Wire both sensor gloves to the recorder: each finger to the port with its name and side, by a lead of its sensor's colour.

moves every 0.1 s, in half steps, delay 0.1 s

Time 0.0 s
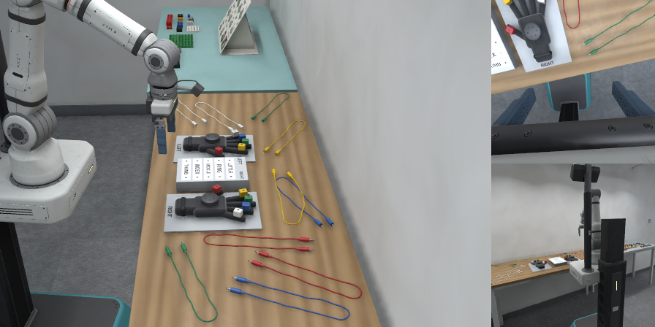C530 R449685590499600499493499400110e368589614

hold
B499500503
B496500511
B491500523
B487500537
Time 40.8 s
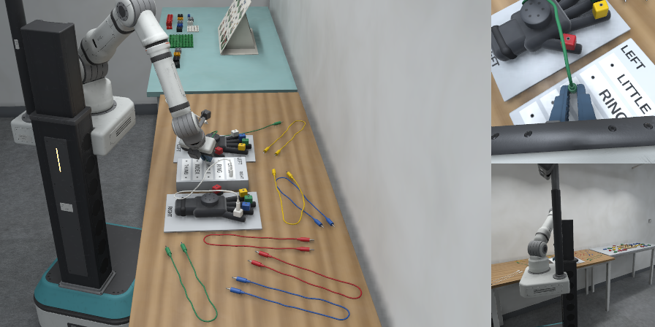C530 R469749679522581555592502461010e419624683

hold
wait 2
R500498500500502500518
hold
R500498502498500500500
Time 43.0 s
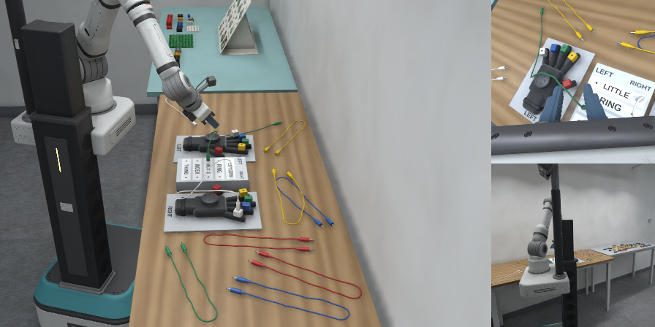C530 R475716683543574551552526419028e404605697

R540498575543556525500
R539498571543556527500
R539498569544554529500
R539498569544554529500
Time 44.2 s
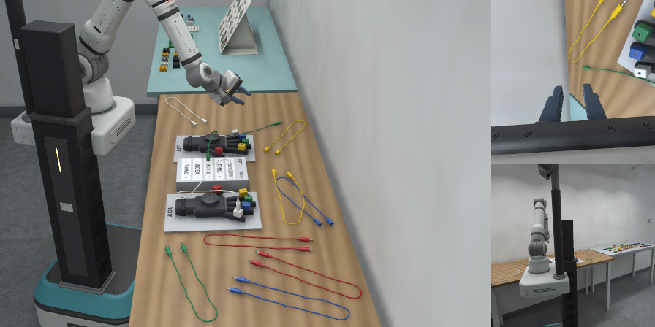C530 R502714728565557550437577494028e415604717

R540500575550546529500
R543502576550544529500
R543510578550542531500
R541522579552540531500
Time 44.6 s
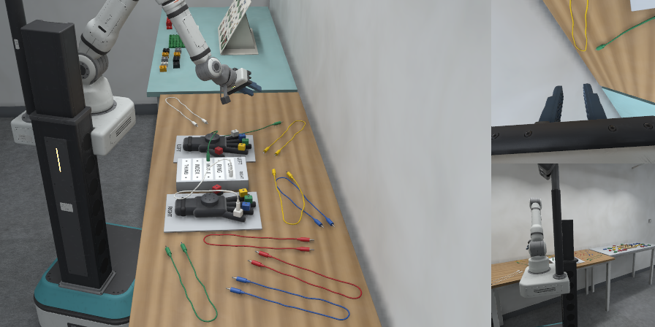C530 R511715744569554548428554543028e419606725

R538542573550540531500
R534564564545538533500
R525588545534532531500
R515606527522526526500
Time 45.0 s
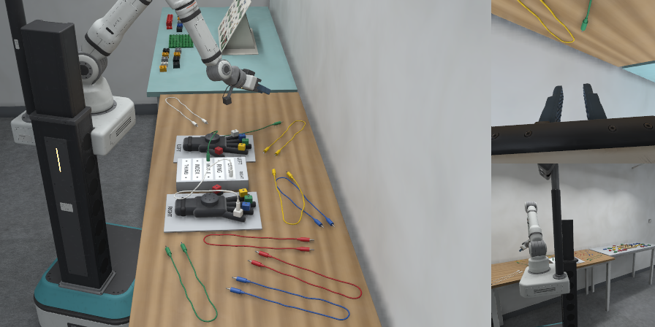C530 R520723759571553547437516576028e430613734

R505602513510514516500
R501586506
R500564500
R500542498
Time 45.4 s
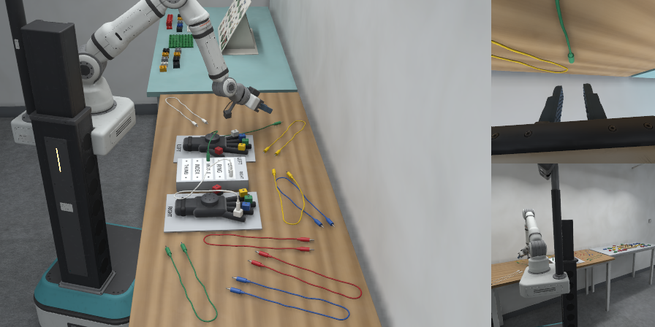C530 R522744764569557545446499584028e442626737

R500520498
R500504500
hold
hold
R512510509
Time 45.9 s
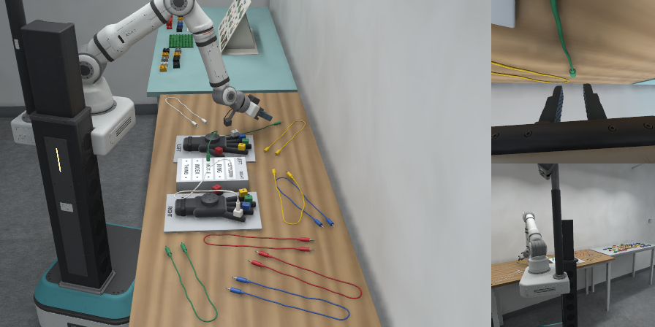C530 R522750763569557545446500584028e445631737

R527522518500502500500
R539528526
R539528526500502500500
R527526520
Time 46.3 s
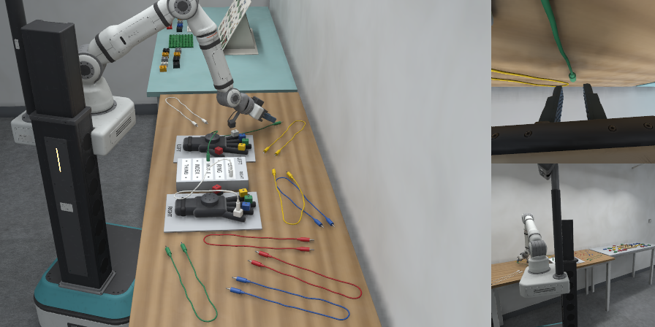C530 R527754767569557544446500584028e448635739

R517524510
R507516504
R502508501500500498472
hold
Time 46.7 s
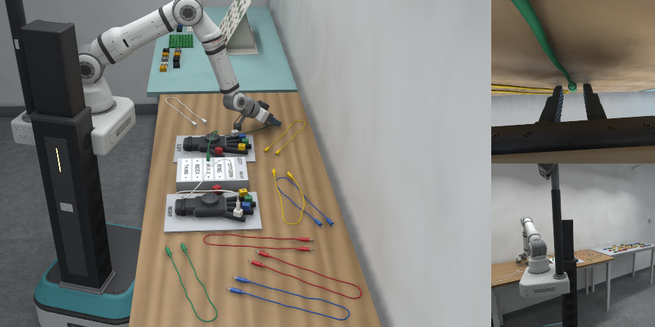C530 R532759769570557544447500585028e452641742

R500502500
hold
hold
hold
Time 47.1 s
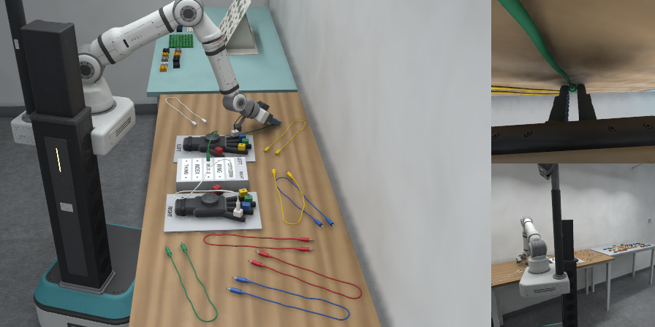C530 R532759770570556544447500585011e452641742

hold
hold
R500478500
R500454500
R500422500
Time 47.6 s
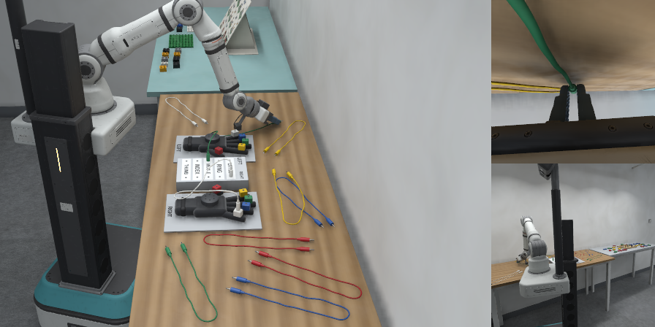C530 R532756770570557544447500585010e451640742

R500404498500498498500
R496396491494488491500
R492400483485476481500
R488418476474464469500
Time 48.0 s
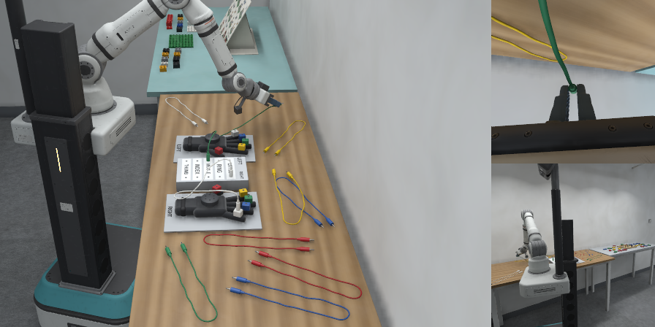C530 R531736768570555546442506581010e442626740

R486436475465456463500
R485450471456454463500
R484458469452454464500
R482466467452456464500
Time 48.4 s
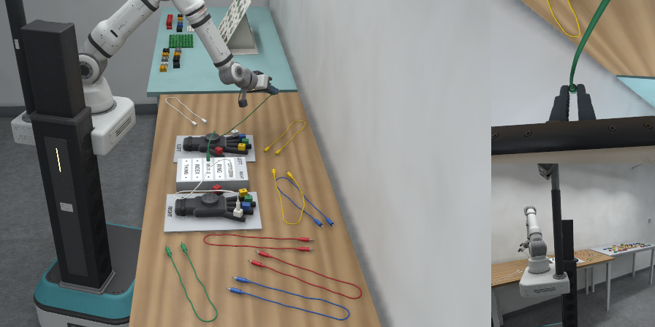C530 R527723762568551553427543553010e435618734

R482472465452456464500
R482478465452454464500
R481480463453452466500
R481482463455450465500
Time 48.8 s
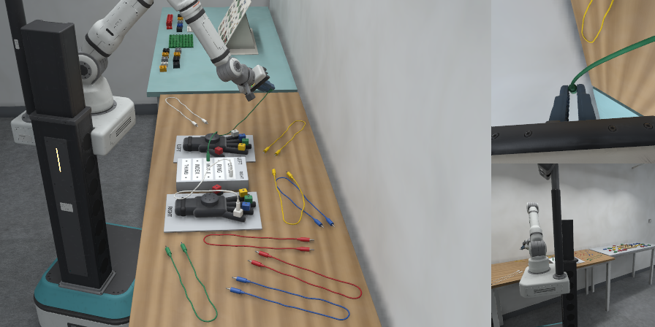C530 R523717755563553556432573507010e430613729

R479484464456450463500
R479488464458450463500
R480488466458450463500
R481488463458450463500
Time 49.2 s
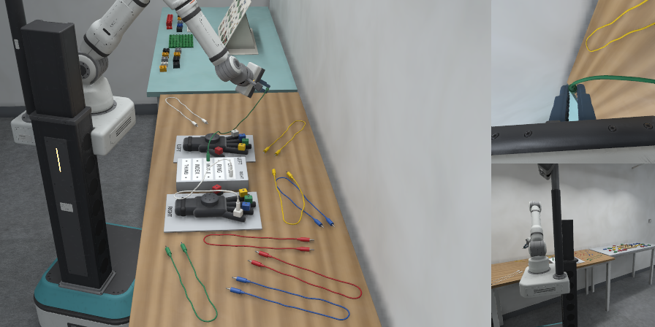C530 R519714747556556561461583460010e426611724

R481488463459448464500
R479490464459448464500
R479492464461448464500
R479492464461446464500
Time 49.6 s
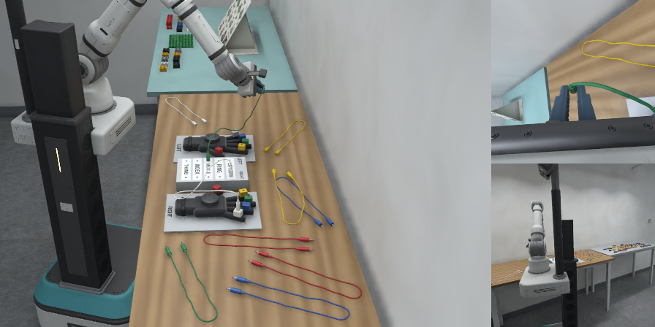C530 R514712739548561563504570429011e423609720

R479492462461444466500
R476494458461444466500
R475498456462444468500
R475506455464442469500
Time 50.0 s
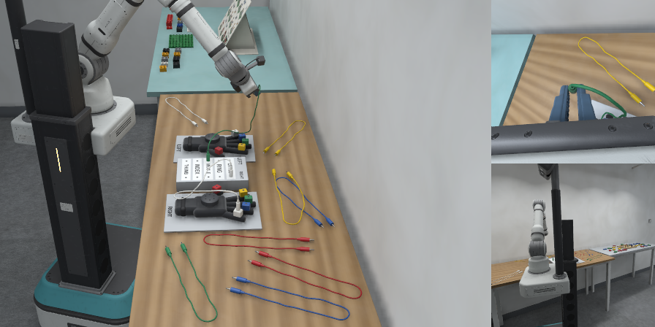C530 R509711730539568562550541424011e421608717

R475512455465440471500
R475526455467438475500
R473540457470436478500
R477564462476440485500
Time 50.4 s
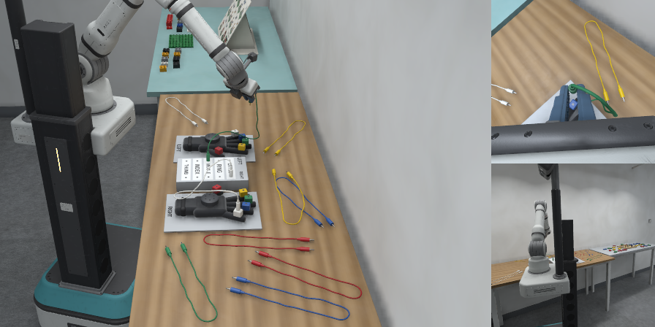C530 R503715721526577558585510449011e421609714

R483582471481450490500
R490588484488470494500
R497584495
R498564499
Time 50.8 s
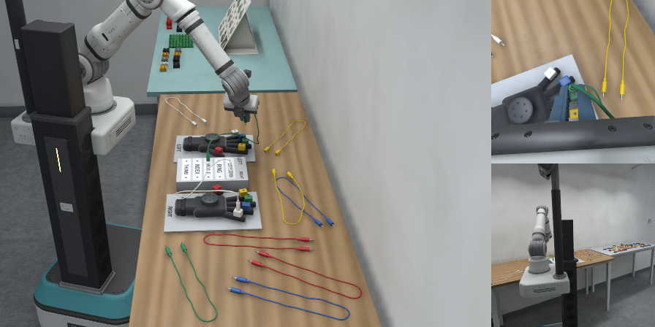C530 R500732715513582555597500477011e429618709

R500544500
R500522500
hold
hold
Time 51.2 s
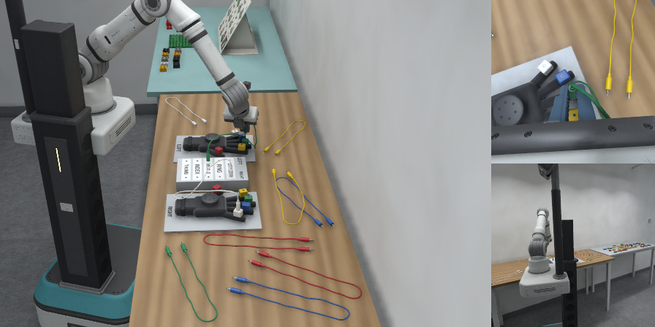C530 R500740715513582555597500477011e434623707

hold
R500502500
R500506500
R500508500
R500510500
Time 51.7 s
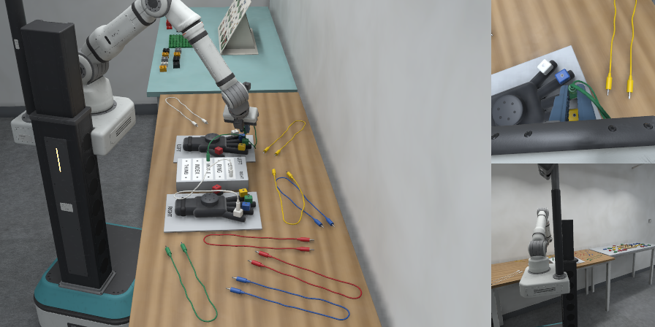C530 R500741715513582555597500477011e434623707

R500510500
R500510500
R500510500
R500512500
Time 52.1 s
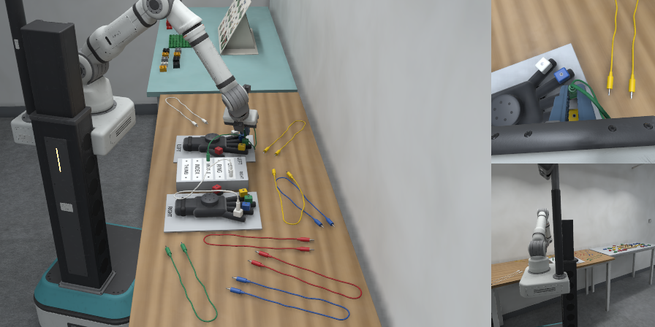C530 R500743715513582555597500477011e435625707

R500512500
R498512500
R498516500
R498518500
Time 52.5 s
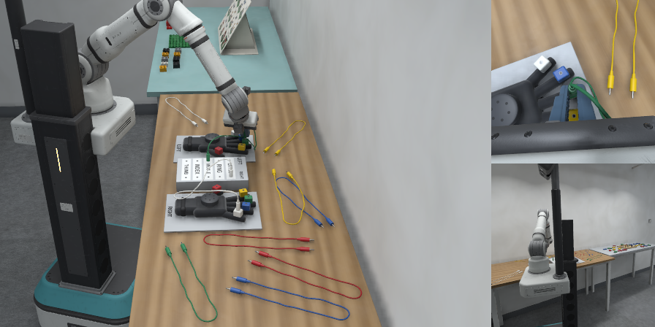C530 R500745715514582555597499476011e436626706

R498518500
R500522500
R500524500
R500524500
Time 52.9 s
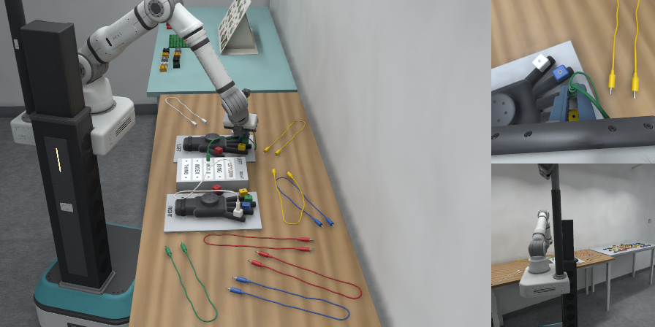C530 R500747715514581556597500477011e437627705

R498526500
R502502500500500500500
R500500500499500502500
R500500500496500501500
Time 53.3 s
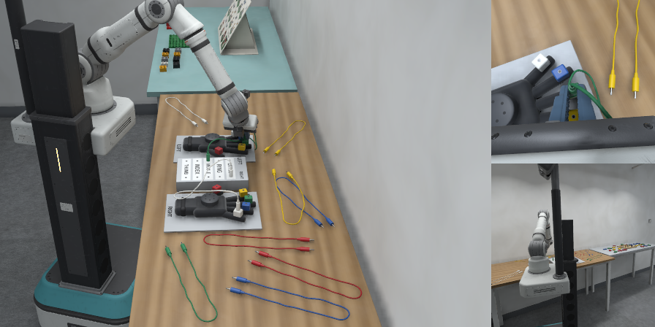C530 R500747715514581557597500477011e437628705

hold
R500500500
hold
R500500500500500500517
R498500500498500500500
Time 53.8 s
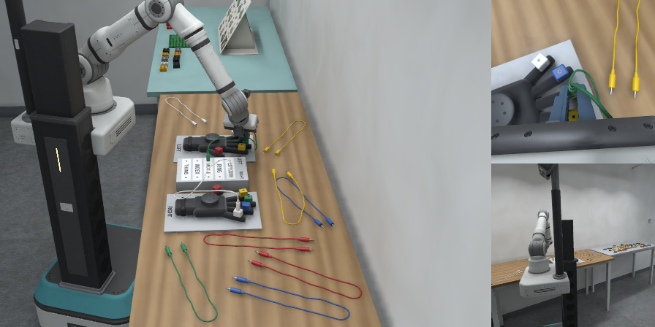C530 R500747715514582556597499477010e437627706

hold
hold
R500498500
R498486492
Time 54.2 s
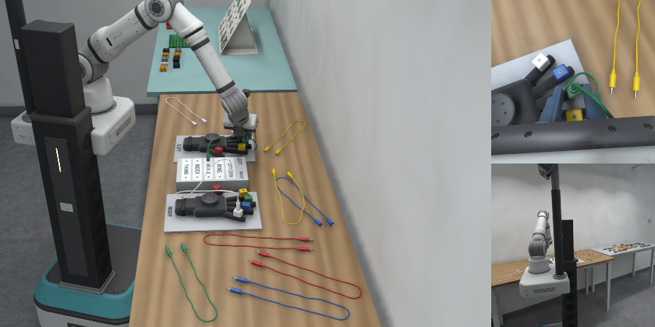C530 R500747715514582555597499477027e437627706

R495468479
R493444463
R491424451
R498406447491496506500
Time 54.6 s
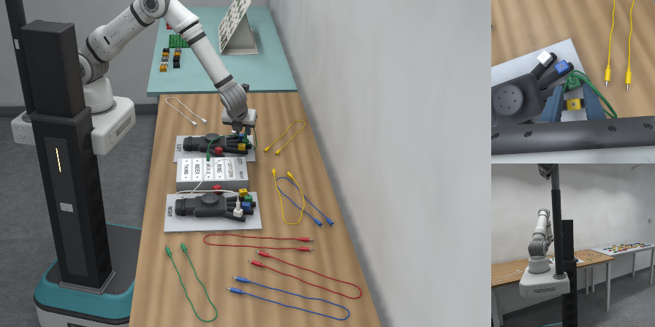C530 R498738710514582555597499476027e433623705

R509396453476488512500
R530414481459480520500
R550444513449476526500
R562474535441478530500
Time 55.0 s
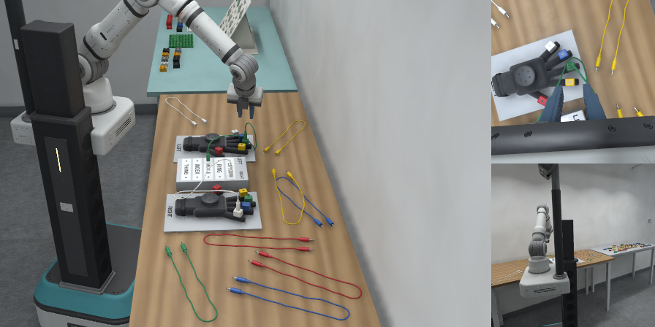C530 R502719702500593537599506486027e427616709

R561490543435482528500
R558500544431488522500
R555504541428494515500
R556512536426498507500
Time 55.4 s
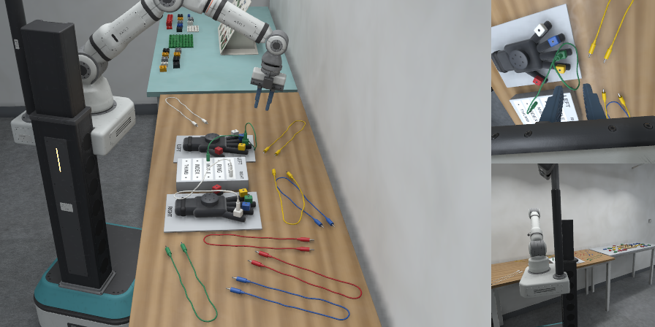C530 R515716710478597489597520490027e440624725

R556518536426498501500
R553532535427500495500
R548548530427500488500
R538572522438500488500
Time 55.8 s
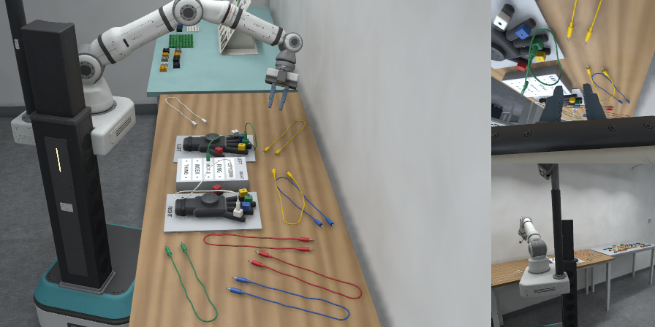C530 R527721718478577440597512481027e451641743

R528594516453500491500
R516602508472500494500
R507596503
R500572498498498499500
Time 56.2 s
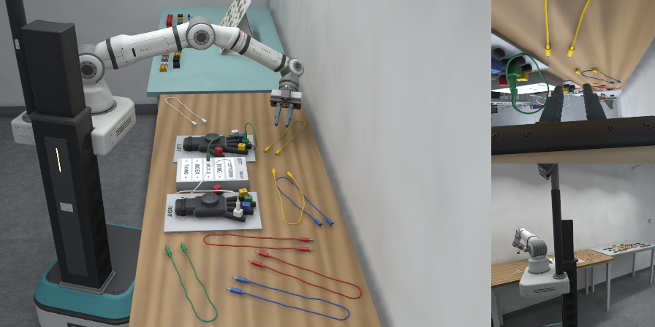C530 R532740721482557420598500479027e459665753

R500552498
R500528500
R500510500
hold
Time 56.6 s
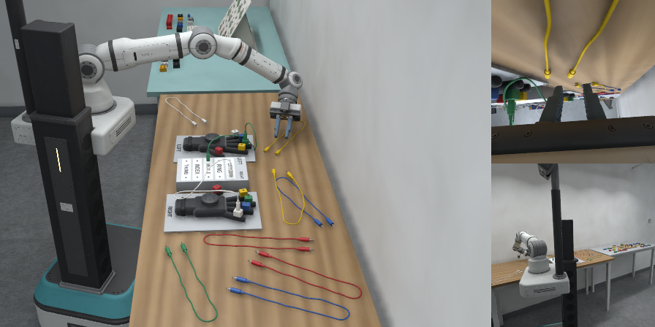C530 R532750721483556419598500479027e461674754

hold
R496510482500506500500
R492522465500514500500
R489528453500516500500
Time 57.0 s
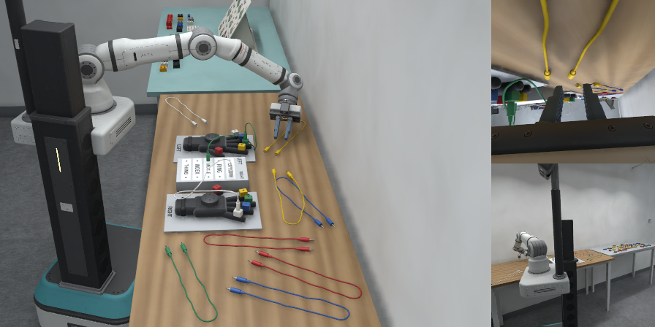C530 R532751719481556420597500476027e461675753

R489528455500516500500
R492526467500510500500
R495524481
R496514491
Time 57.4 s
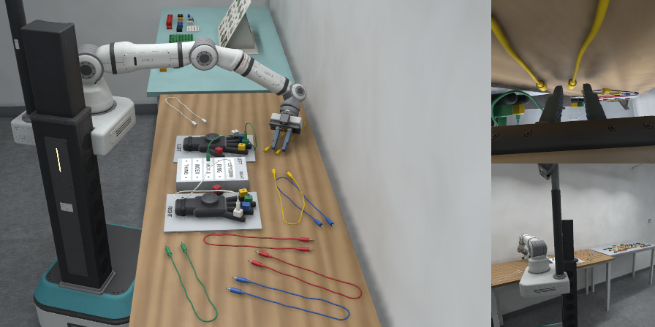C530 R530758711473557422595500467027e463682748

R497508497500500500472
R500504498
hold
hold
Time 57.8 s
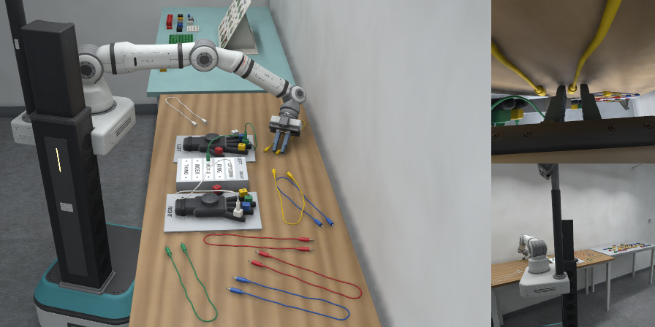C530 R529759710473557422595500467015e463683747

R500502500
hold
hold
hold
R500482500
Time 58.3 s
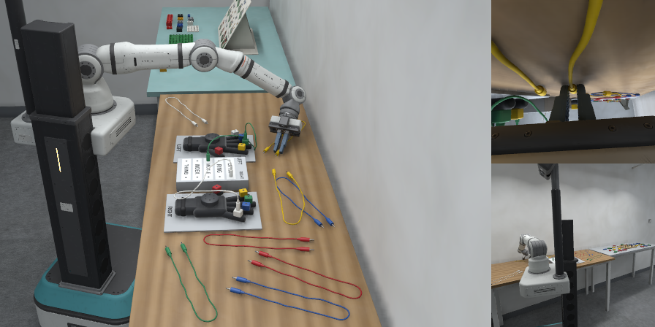C530 R529759710473556422595500467010e463683747

R500458500
R500426500
R500406500
R500388498
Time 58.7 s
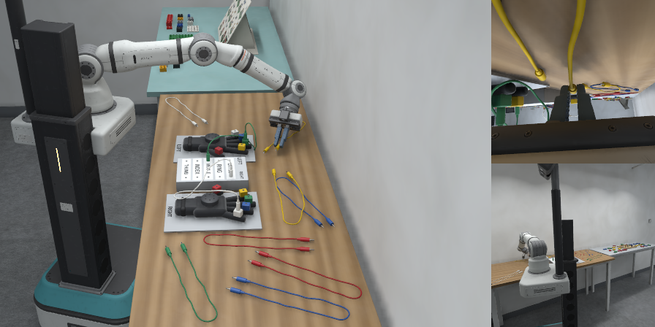C530 R529751710473557422595500468010e462676747

R496382499504500501500
R487392499522500505500
R477412499543498508500
R470432497560494509500
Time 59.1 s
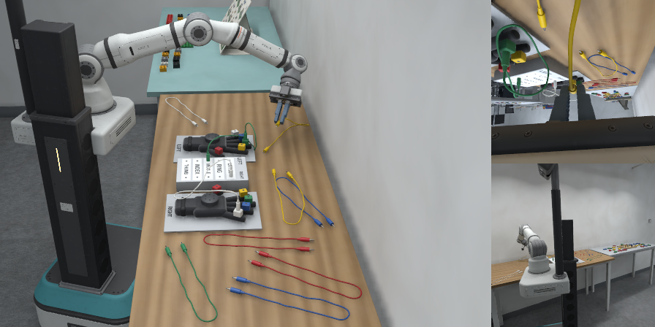C530 R528727710473561426595503468010e458657745

R465446498568492509500
R458458497569490506500
R454466496570490502500
R450474495569492498500
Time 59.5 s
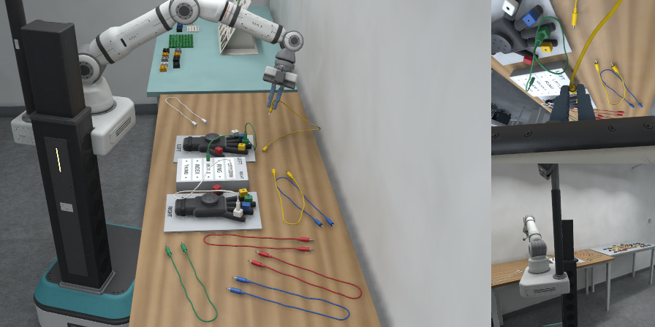C530 R521715709472587460596521480010e448635735

R447482494570494492500
R447492492569496486500
R444500489568500482500
R444518489565506479500
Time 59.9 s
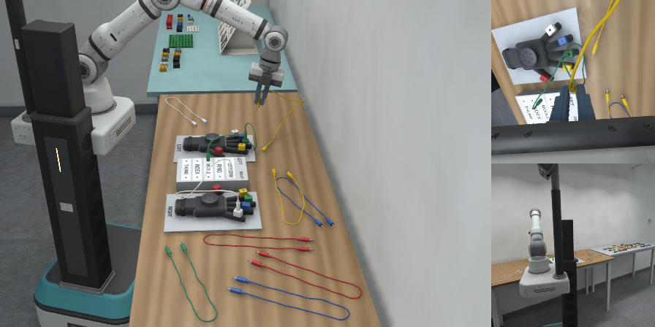C530 R509711708479598507598521497010e436621721

R450540489560510478500
R461570493551512480500
R474590494537512483500
R487594497521508491500
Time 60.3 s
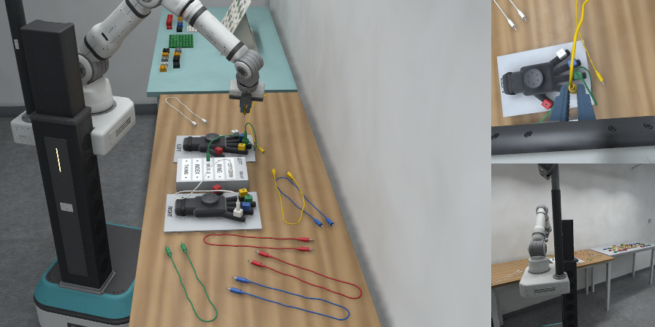C530 R499720706497587549600506497010e429618708

R494582499
R499564502
R500542500
R500520500
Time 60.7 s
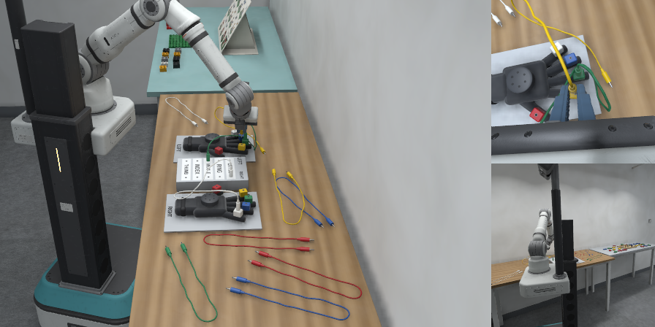C530 R497737706502582557600502494010e434626702

hold
R500500500
hold
hold
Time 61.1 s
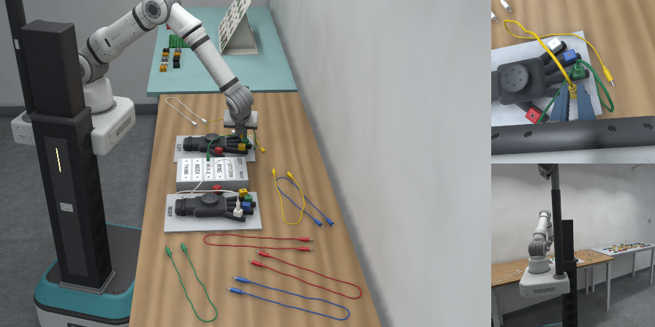C530 R497740706502582557600502494010e435627702

hold
R500502500
R500506500
R500510500
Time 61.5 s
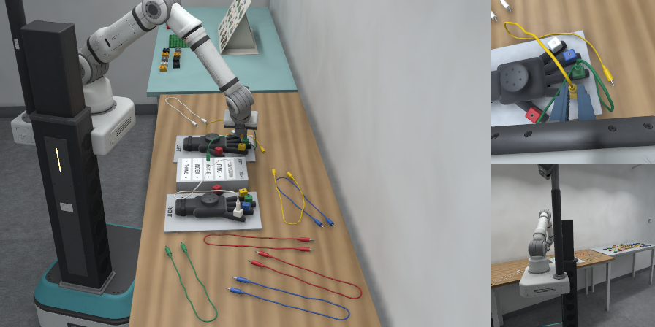C530 R497740706502582557600502494010e435627702

R500512500
R500512500
R500512500
R500510500
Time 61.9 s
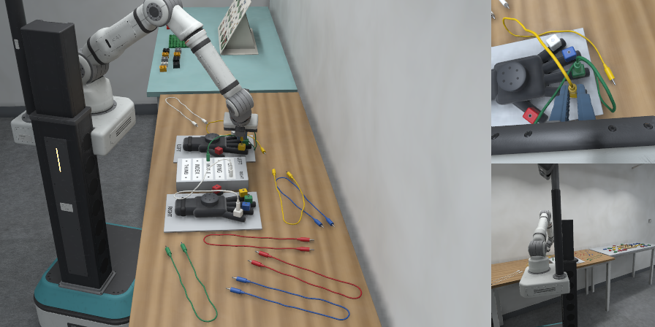C530 R497743706502582557600502494010e436629701

R500510500
R500512500
R500514500
R500514500
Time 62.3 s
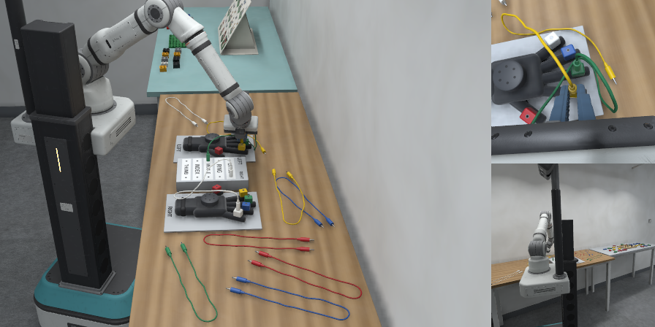C530 R497745706502582557600502494010e437630701

R500516500
R500520500
R500522500
R500520500
